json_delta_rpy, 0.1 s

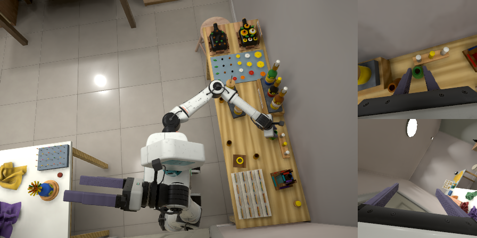R -105 -147 1023, -97 8 24, -20 36 -91, 128. L 651 257 81, 45 -1 -89, -3 -100 0, 38. Base. Camera 224 -209 1694, -10 33 -94, 99 0 -10

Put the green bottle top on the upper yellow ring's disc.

{"left": {"grip": 0.00}}
